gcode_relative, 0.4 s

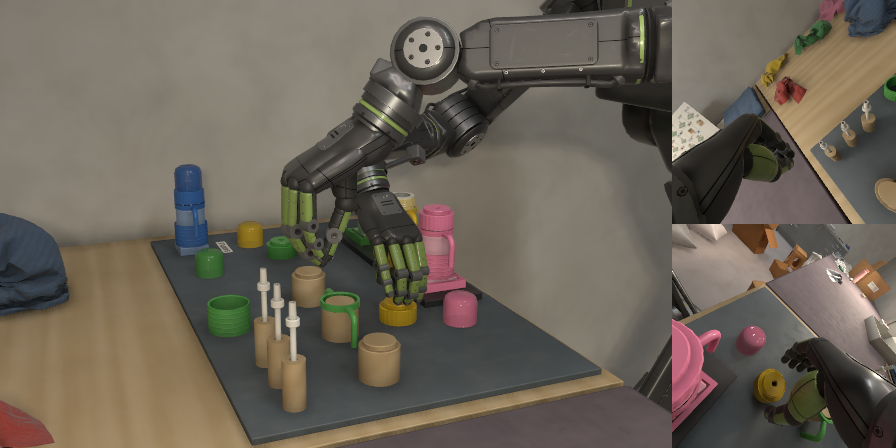R 477 -65 62, 1 -1 -100, -15 99 -1, 68, tips 15 5 124, 21 88 125, 4 88 125, -13 89 122, -27 91 109. L 681 179 215, 0 -1 -100, -98 17 0, 0, tips 15 -41 124, 22 -51 126, 4 -50 125, -12 -51 121, -28 -53 110. Base. Camera 939 912 470, -34 -90 -28, -94 35 -1

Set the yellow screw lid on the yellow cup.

T1 G91 G1 X0.1 Y-0.1 Z-1.7 A0.1 B0.2 C1.0 S68.7
T2 G91 G1 X0.0 Y0.0 Z0.0 A0.0 B0.0 C0.0 S0.3
